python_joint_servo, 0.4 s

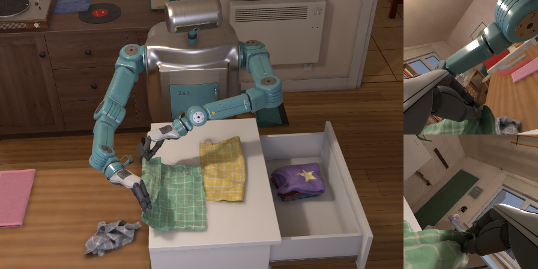R joints 87 18 -38 34 98 -41 -56, 807 -172 317, 53 41 -74, 58 46 67, 0, tips 15 40 126, 23 50 126, 4 47 126. L joints 107 10 -97 88 67 -21 33, 540 -176 288, 20 -45 -87, -35 79 -50, 0, tips 14 -39 126, 21 -50 125, 3 -48 126. Torso joints 241. Base. Camera 1986 -29 1600, -76 2 -65, 5 100 -2
right.servo_j([1.518, 0.306, -0.656, 0.593, 1.711, -0.714, -0.974])
right.gripper.move(0.000)
right.move_thumb(0.015, 0.040, 0.126)
right.move_index(0.023, 0.050, 0.126)
right.move_middle(0.004, 0.047, 0.126)
left.servo_j([1.869, 0.175, -1.692, 1.529, 1.163, -0.358, 0.569])
left.gripper.move(0.000)
left.move_thumb(0.014, -0.039, 0.126)
left.move_index(0.021, -0.050, 0.125)
left.move_middle(0.003, -0.048, 0.126)
torso.move(0.241)
base.move(0.000, 0.000, 0.000)

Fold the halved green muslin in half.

right.servo_j([1.517, 0.298, -0.719, 0.661, 1.661, -0.652, -0.853])
right.move_thumb(0.016, 0.050, 0.122)
right.move_index(0.021, 0.043, 0.123)
right.move_middle(0.004, 0.045, 0.125)
left.servo_j([1.921, 0.238, -1.726, 1.571, 1.329, -0.317, 0.435])
left.move_thumb(0.015, -0.051, 0.122)
left.move_index(0.020, -0.045, 0.123)
left.move_middle(0.004, -0.045, 0.125)
